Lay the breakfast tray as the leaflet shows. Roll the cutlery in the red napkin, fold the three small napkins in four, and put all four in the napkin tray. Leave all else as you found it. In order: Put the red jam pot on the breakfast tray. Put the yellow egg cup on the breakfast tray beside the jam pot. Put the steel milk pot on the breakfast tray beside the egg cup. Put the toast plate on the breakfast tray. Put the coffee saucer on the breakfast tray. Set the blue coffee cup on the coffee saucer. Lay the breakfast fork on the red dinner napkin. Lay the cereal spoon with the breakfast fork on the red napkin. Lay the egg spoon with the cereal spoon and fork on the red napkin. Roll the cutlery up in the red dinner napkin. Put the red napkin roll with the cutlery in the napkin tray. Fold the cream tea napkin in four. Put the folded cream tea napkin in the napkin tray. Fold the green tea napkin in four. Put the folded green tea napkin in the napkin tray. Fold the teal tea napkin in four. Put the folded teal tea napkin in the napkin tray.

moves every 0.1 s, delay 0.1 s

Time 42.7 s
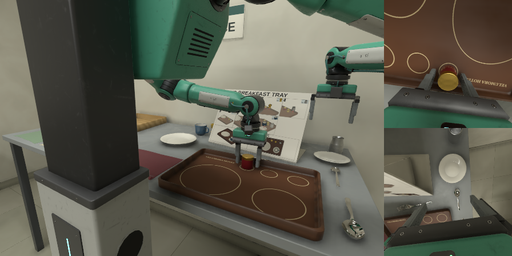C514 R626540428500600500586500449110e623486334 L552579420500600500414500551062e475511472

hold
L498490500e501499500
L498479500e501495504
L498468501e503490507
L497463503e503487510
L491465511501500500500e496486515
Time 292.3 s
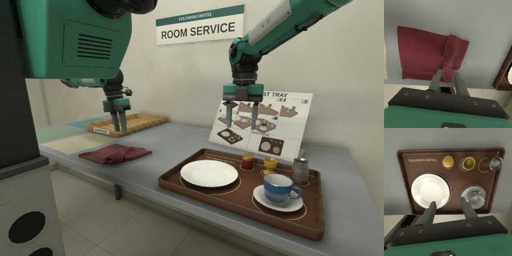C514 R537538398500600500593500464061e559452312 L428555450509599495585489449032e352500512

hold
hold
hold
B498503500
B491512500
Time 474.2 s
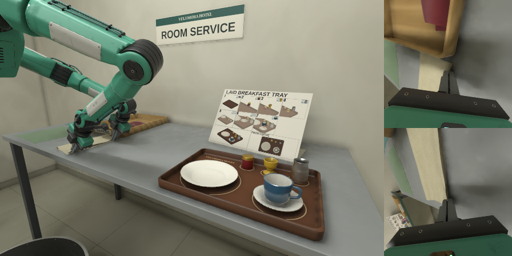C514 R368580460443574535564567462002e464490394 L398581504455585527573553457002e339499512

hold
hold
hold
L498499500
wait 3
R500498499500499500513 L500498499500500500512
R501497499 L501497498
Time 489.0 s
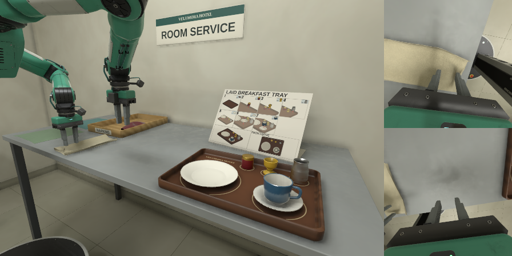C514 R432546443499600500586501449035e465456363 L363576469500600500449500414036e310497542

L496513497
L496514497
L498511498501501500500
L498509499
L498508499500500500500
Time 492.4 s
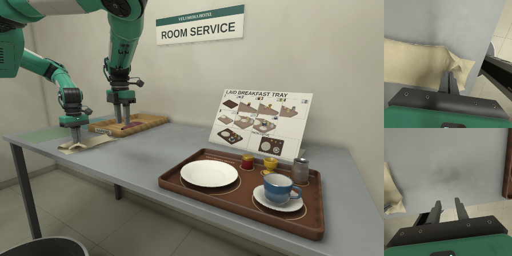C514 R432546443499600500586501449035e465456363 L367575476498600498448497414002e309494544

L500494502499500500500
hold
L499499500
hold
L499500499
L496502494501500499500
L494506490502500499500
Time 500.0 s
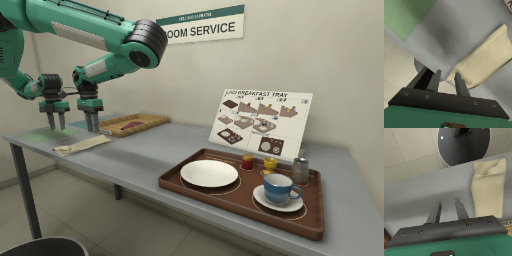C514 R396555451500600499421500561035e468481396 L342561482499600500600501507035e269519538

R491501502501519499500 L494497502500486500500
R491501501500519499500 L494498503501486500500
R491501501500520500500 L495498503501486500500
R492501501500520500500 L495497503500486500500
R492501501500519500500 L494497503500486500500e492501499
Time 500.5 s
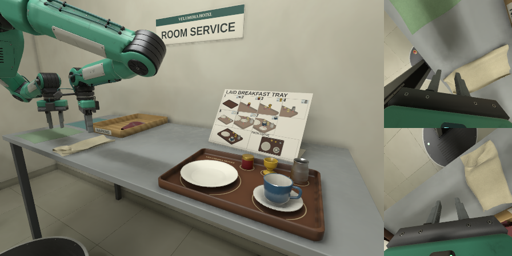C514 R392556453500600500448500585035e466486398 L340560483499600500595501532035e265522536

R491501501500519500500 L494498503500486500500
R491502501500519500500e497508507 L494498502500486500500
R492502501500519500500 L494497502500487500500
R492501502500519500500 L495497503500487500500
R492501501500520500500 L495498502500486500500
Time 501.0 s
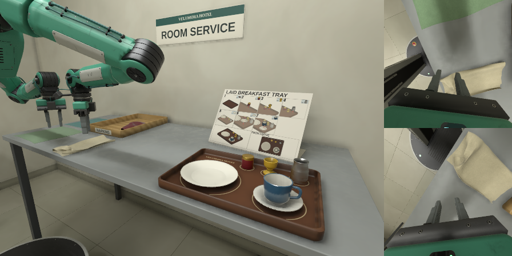C514 R388557453500600500480500598035e464491401 L337559485500600500584501555035e260524534

R491501501500520499500 L497499500500486499500
R491501501500519499500 L501502495500486498500
R491502501500519500500 L506506490498487498500
R489504502500519500500 L511509486497488497500
R484506503500519500500e490517511 L513511483497489496500e502517478
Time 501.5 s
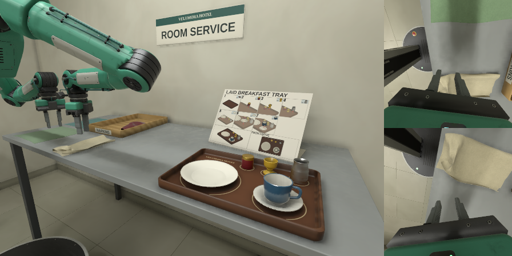C514 R384558454500600500516500599035e460499402 L338560483502600498567500574035e259529528

R479509504500517500500e487520515 L512510484498491497500e500520472
R475512505500515500500e478533509 L510508487498492497500e498520471
R474514506501512500500e467548494 L508506489498494497500e498517473
R475513505501511500500e459554483 L507506490499494497500e498515475
R479510503500509499500e461544483 L506505490499495498500e499511479
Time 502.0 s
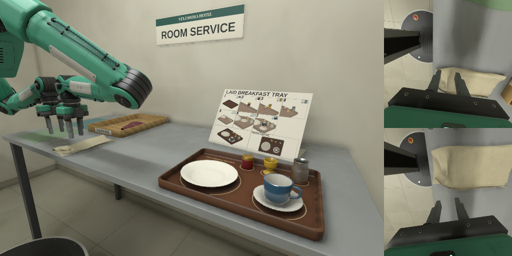C514 R373564458499600500543500590035e447518403 L344565476508600494556501583035e258538514

R484508502500507499500e469531488 L505504492499496498500e499508484
R490505502500504500500e481517493 L503502496e500505491
R496502501500502500500 L501501499
hold
hold
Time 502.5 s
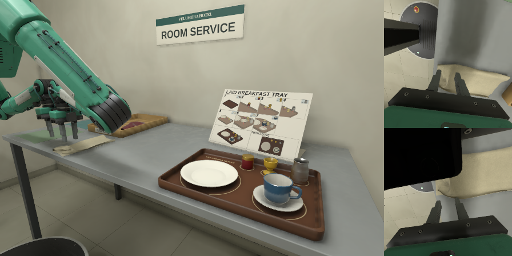C514 R368567459500600499551501586035e438527400 L346567474510599494552500585035e258541510

hold
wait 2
L500499499
hold
hold
R499500499500500500540 L499499499500500500540
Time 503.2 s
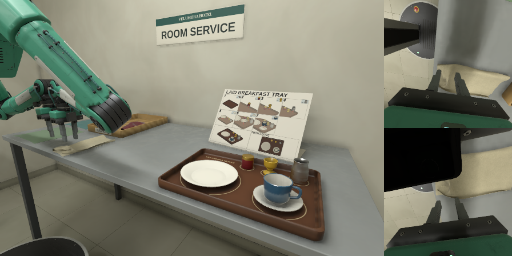C514 R368567459500600500551500586035e438527400 L346567473510599494552500585035e258541509

R499500500500500500540 L499499499500500500540
R499499500500500500540 L499499500500500500540
R499499500500500500538 L499500500500500500535
hold
hold
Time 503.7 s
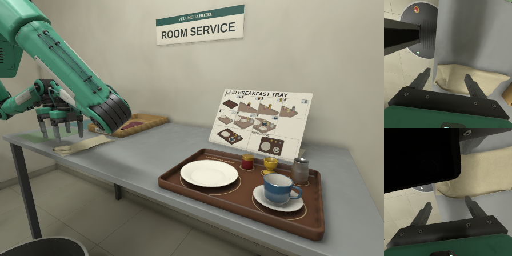C514 R368567459500600499551501586101e438527400 L346567474510599493552500585099e258541509

hold
hold
R495504497501500500473 L500503497499500497485
R491510495501500500460 L500507495497500494460
R487514493500500500460 L499512493495500492500
R486514493500500500460e488509495 L499514492494500491470
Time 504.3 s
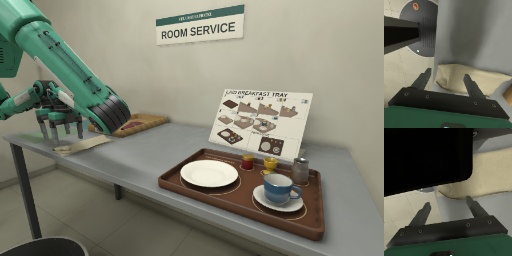C514 R365570458499600500551500586069e436528399 L346569472515598491552500585061e253541508

R489512495500500499466e489508495 L500514492495500491500e475500490
R493510497 L500512494496500492494e477501487
R496508498500500500500 L500510495497500494500
R498507498 L500508497498499496500
R499507499 L501507498
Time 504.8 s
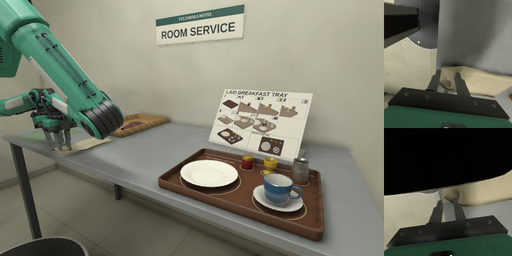C514 R361576456500600500551500586027e432531397 L346576469528594483552500585036e243541504

R500508499 L500508499
R500507499 L500508499
R499507499 L500508499
R499507499 L501508498
R499507499 L500508498
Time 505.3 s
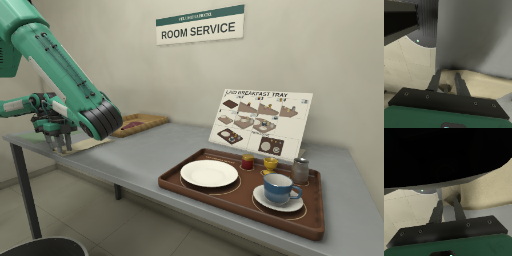C514 R361580456500600500551500586027e432531396 L347580469529594482551500586036e242541502

R500504499 L500505499
hold
hold
hold
R499500500500500500494
hold
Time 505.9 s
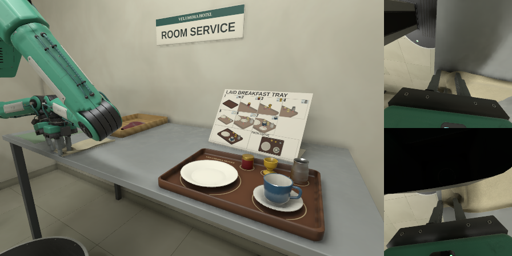C514 R361582456500600500551500586027e432531395 L347582469529594482551500586036e242541502

hold
hold
R500499499500500500494
hold
hold
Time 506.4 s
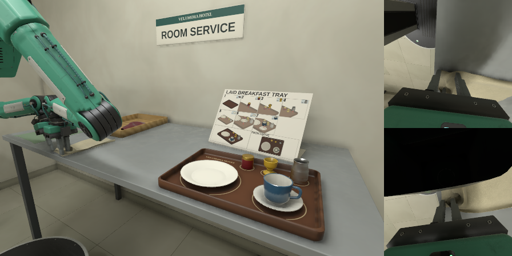C514 R361582456500600500551500586015e432531395 L347582469529594482551500586036e242541502

hold
R499499500500500500496
hold
hold
hold
R499500499500500500497
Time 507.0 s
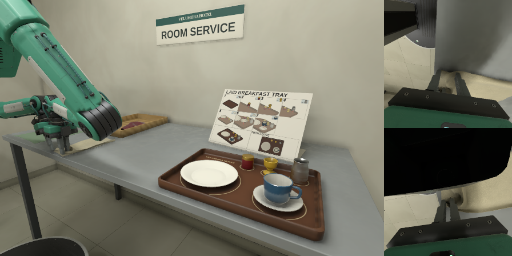C514 R361581456499600500551501586011e432531395 L347582469529594482551500586036e242541502

hold
hold
hold
R500499499500500500495
hold
hold
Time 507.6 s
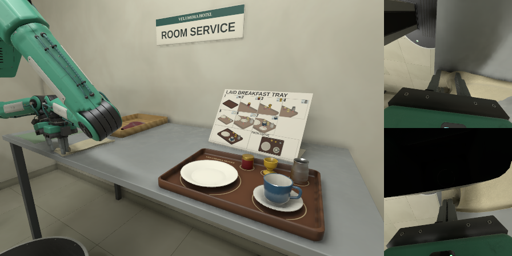C514 R361581456499600500551501586002e432531395 L347582469529594482551500586036e242541502

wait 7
R501498496
R503497493
R505497491
R505497492
R505498491
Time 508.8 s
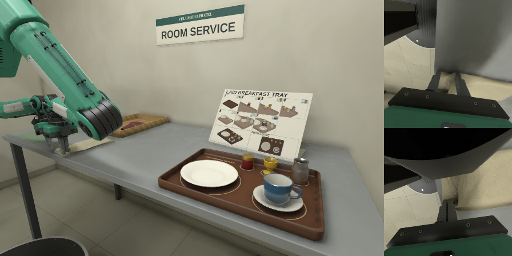C514 R363581453499600500551501586002e434530392 L347582469529594482551500586036e242541502

R505499491
R504500491
R504500492
R502500495
R500499498
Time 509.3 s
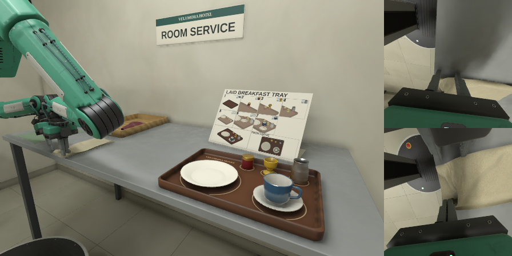C514 R365581449499600500551501586002e436527388 L347582469529594482551500586036e242541502

hold
hold
hold
R500500499502500502500 L500495498501500501497
R500500499503500504500 L500490497502500503494
R500499499504500506500 L501487495503501504500
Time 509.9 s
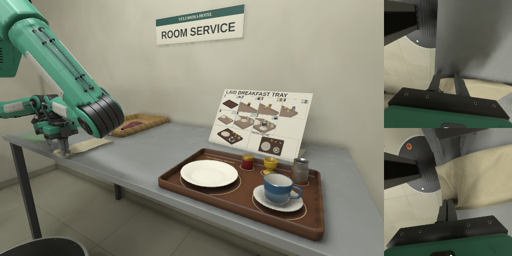C514 R366581449497600502551500586002e437526386 L347580468527595484551500586030e244542502

R500499499504500507500e506492484 L502487494503501505500
R500499499504500507500 L503489494503500505500
R499499499504500507500e502493480 L504491492503500505497
R500499499504500507500 L506495490503500505500
R499500499504500507500e501493480 L507498489502500505500
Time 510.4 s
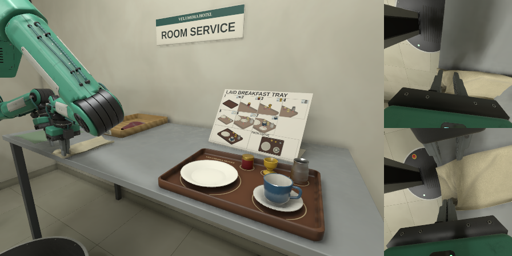C514 R366580449483598510551501586002e439522377 L350575464518598489552500586027e254544500

R500499499504500506500 L506500491502500503500
R500499500503500504500e499496486 L505501493502500502500
R500499500502500502500 L502503496
L500506498
L498508500e499500503
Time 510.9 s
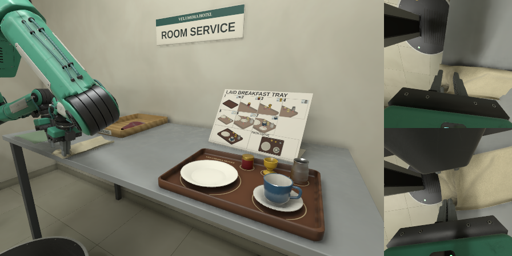C514 R366580449477596513551500586002e439520371 L352577461515598491552500585027e259546497

L499508500e499499503
L499508500
L499508499
L498508499
L499507499500500500497
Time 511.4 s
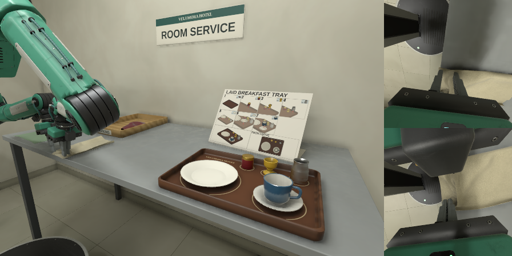C514 R366580449478597513551500586002e439520371 L352582461515599491552500586027e258545498

L499504500500500500496
hold
L499500500500500500503
hold
hold
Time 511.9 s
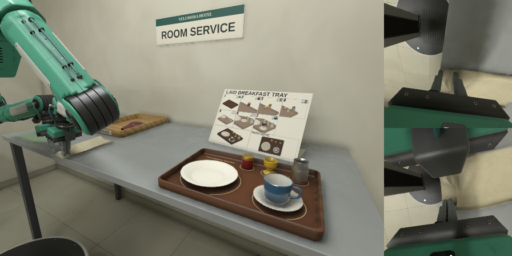C514 R366580449478597513551500586002e439520371 L352583461515599491552500586025e258545498

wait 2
L500499500500500500494
L500500501500500500490
L500500501
L500500501500500500494
L500500502
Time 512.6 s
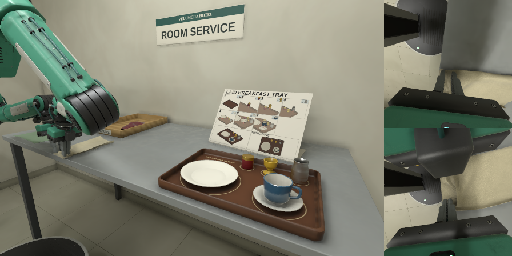C514 R366580449478597513551500586002e439520371 L352583462514599491552500586009e258545498

L500500502500500500497
hold
L500500501500500500495
L500500502
hold
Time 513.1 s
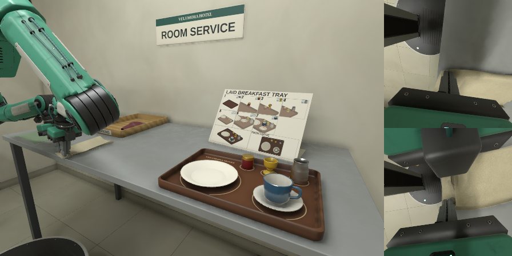C514 R366580449478597513551500586002e439520371 L353582463514599491552500586002e259545498

hold
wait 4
R502494503499500499500 L501496503
R506489507498500498500 L503491507
R508486510498500498500 L504487509499500501500
R509485511497500498500 L504486509
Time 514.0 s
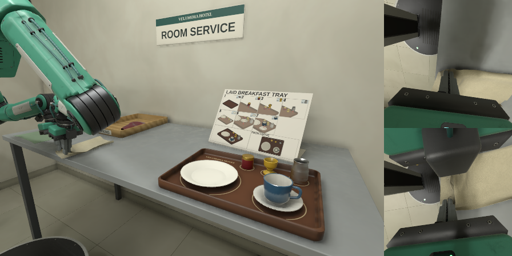C514 R368578451479597512551501586002e440520374 L354580465514599491552500586002e260545499

R509485511497500498500 L504485509499500501500
R509485511497500498500 L504485510499500501500
R509486511497500498500 L504486509499500502500
R509485512497500498500 L505487510499500502500
R509486512497500499500 L506488511499500502500
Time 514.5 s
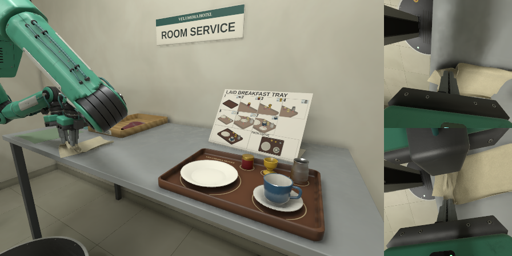C514 R374570457482598506551504586002e442520382 L357573470511599489552504586002e265544502

R508487513497500500500 L505489511498500502500
R508488514497500500500 L504489512498500502500
R508488514497500500500 L505489513498500502500
R508488514497500500500 L505489513498500502500
R508488514496500500500 L505490512498500502500
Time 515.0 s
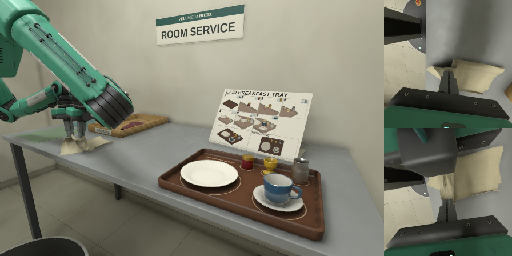C514 R379564464482598501551508586002e444520390 L360567477508599486551509585002e271542506

R508488514496500500500e505497521 L505490513498500502500
R507488514497500500500 L505491512498500503500
R506490512497500500500 L504492510498500502500
R504492509 L503493507
R502495504
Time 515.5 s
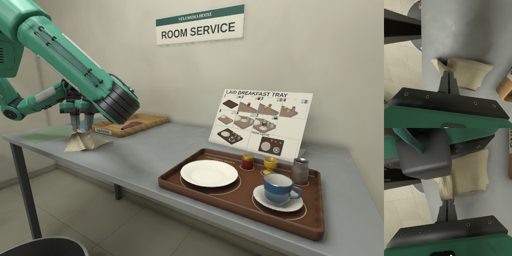C514 R383558471482598495551514585002e445519398 L363563483504598482551514585002e275541509

L499498501500500501500
hold
hold
hold
hold
L498500500
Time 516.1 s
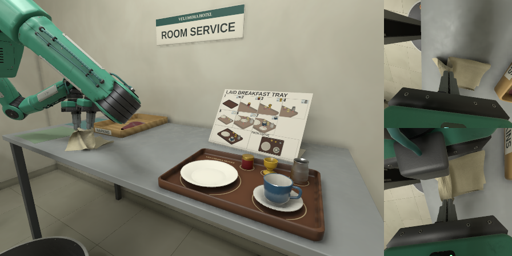C514 R384558471482598495551514585002e446519399 L364562483503598482551514585002e276540509

hold
hold
hold
R502504505498500501500 L501503505499500500500
R505508510497500501500 L503506509497500501500
R506510514497500501500 L504508512497500502500
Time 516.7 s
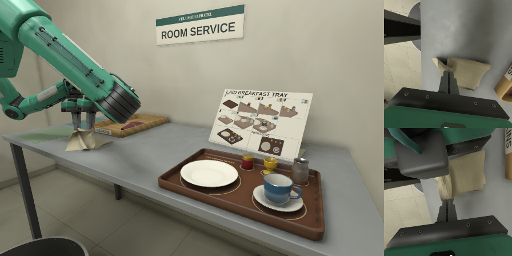C514 R384559473481598493551515585002e445520400 L364563485503598481551515585002e276540509

R507510515497500502500 L504509513497500502500
R507511515497500502500 L505509513497500502500
R507511515497500502500 L505509512497500502500
R507511515497500501500 L504508512497500502500
R507511515497500501500 L504509512496500501500
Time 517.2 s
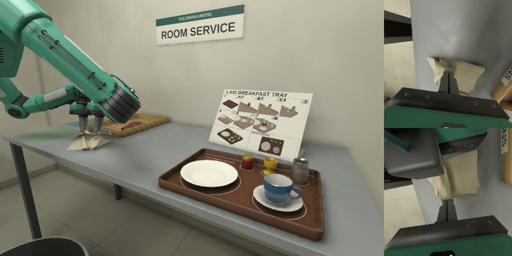C514 R389566482478597487550523584002e444521406 L368569492498597474550523583002e278539511

R507511514497500502500 L505509513497500501500
R507511514496500502500 L504509512497500502500
R507511514496500501500 L504509512497500502500
R506512514497500501500 L505510512496500502500
R507512514497500502500 L505509512496500502500
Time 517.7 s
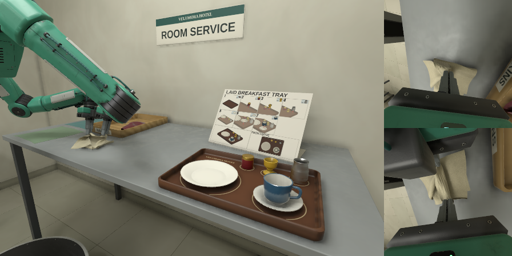C514 R392572489475595481549529582002e442522413 L370574498496595469549529582002e281538513

R507512514497500502500 L504509512497500502500
R507512513496500502500 L504509512497500502500
R506512512496500501500 L504509511497500502500
R505510511497500501500 L503508509497500502500
R504507508 L502505507
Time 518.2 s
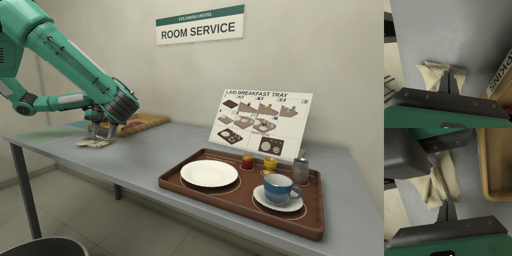C514 R397579496470592475547537580002e439523420 L374579504492592462548537580002e286536514

R502503504499500500500 L500502504
hold
R500500499
hold
R500499499500500500513 L498499500500500500514
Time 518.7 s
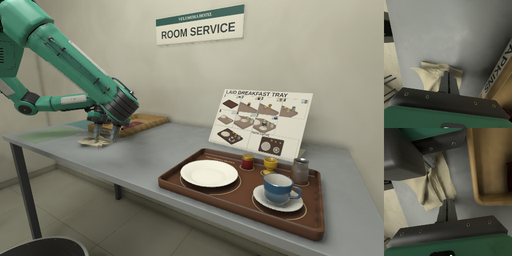C514 R397580498470592474547538580002e438523422 L374580506492592462548537580002e286535515

R501498500 L499499501
R501498501 L500498501
hold
L499498500
R499499500
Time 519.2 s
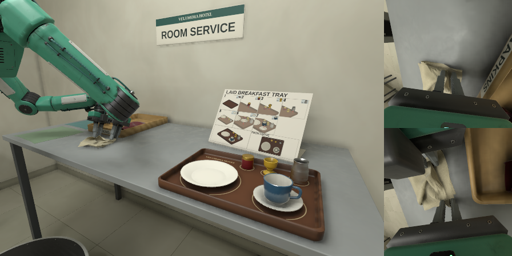C514 R398580498470592474547538580015e438523422 L374579506492592462548537579016e286535515

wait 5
L500499499
hold
hold
hold
R501493502 L500494502
R503487504 L500489505
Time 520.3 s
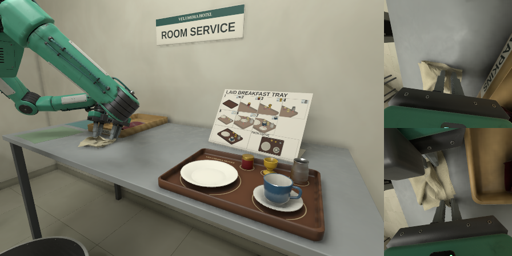C514 R398580498470592474547538580015e439523423 L375579506491592462548537579016e287535515

R504485504 L501486506
R502486502500500499505 L500487506
R500486499502500498500 L498487505
R497484494504500497512 L495487505502500499506
R492482484506500494500 L489486504505500496500
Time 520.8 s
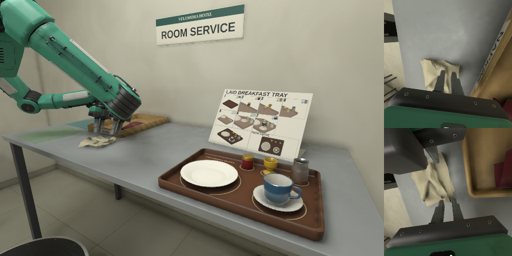C514 R399572499472593477548534581032e441520422 L375572510492592463548536580019e287533518

R487480476509499491515 L482484505507500494509
R483478469511499489500 L475481506509500493500
R480476467512499489512 L472478507511500492506
R477482467509499490500 L473479507511500492500
R476489471506499492508 L475481506510500492504
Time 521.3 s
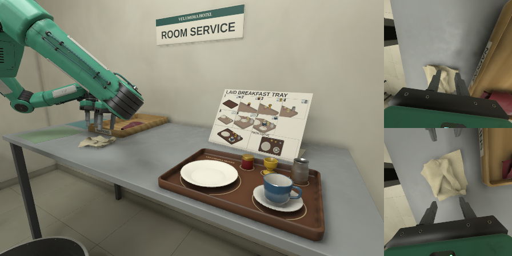C514 R392561486489599493551512585059e445519409 L364563513504597477551518584034e270533522

R476495475504499493500 L479483505508500493500
R479498480503500495504 L483486504507500495500
R483500485502500497500 L487489503505500497500
R488500489501500497500 L490492502503500498500
R493499494 L495496501502499498500
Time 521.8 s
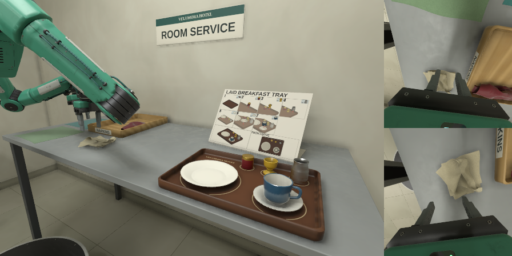C514 R381559475499600500551501586071e442522406 L355556515514599490552502585038e259532524

L498499500
L499499499500500500500
R500500499
hold
hold
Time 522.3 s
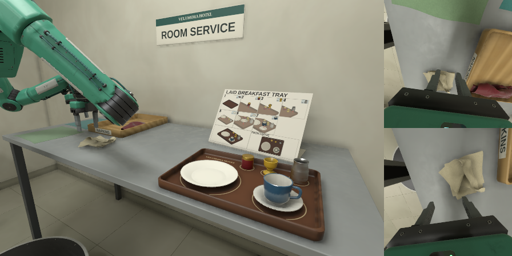C514 R380560474500600500551500586071e442523407 L354555516515598491552500586038e258532524

hold
R499500499
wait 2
R500499499
hold
R503499498500499500496 L501501496501501500500
R510498496500497500500 L502504488503503501500
R519496493500494500490 L504508478505506503497
